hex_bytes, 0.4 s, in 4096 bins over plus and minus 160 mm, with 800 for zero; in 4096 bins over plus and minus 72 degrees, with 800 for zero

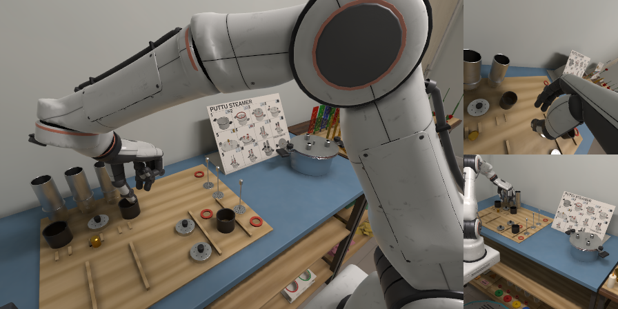R -252 403 488, 0 100 2, 24 -2 97, 30, tips 21 41 177, 33 91 178, 9 92 178, -14 57 94, -30 56 84. Base. Camera 571, 1 50 86, 100 -2 0

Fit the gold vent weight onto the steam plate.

B7A5438E98007FD80CC77800800800800800800800800800800800800800800800800800800
